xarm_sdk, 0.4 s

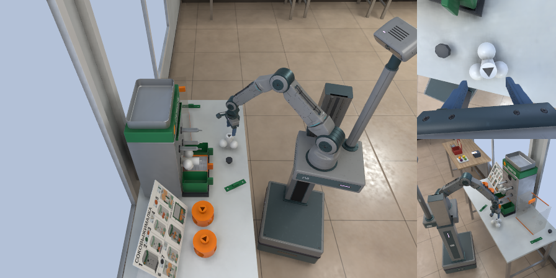R -117 -527 156, 0 -1 -100, -82 -57 1, 72. Base. Camera 1153 -323 1547, -63 -17 -76, -26 97 -1
arm.set_servo_cartesian([-116.6, -526.9, 156.0, 179.5, -0.4, -55.0])
arm.set_gripper_position(560)
base.move(0.0, 0.0, 0.0)

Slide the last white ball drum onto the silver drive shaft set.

arm.set_servo_cartesian([-117.7, -526.9, 147.4, 179.9, -0.2, -55.3])
